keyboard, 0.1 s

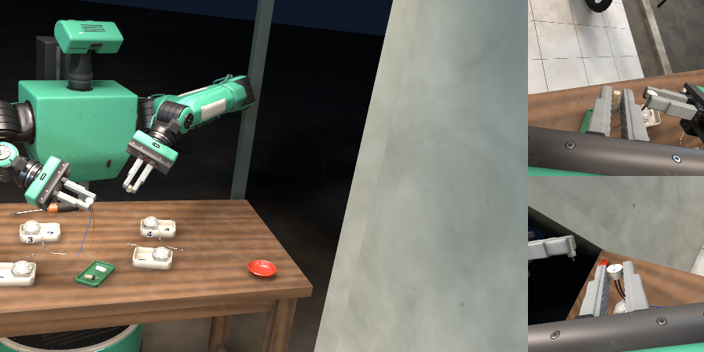R -319 564 1151, 96 27 -12, -27 63 -73, 17. L -228 522 1180, -31 63 -71, -92 -38 7, 11. Base. Camera 787, 5 36 93, 99 -15 0

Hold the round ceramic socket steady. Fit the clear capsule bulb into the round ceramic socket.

R> a6 r2 s3 k4 q5 l2 x8 L> a16 r1 s4 k5 e4 x4
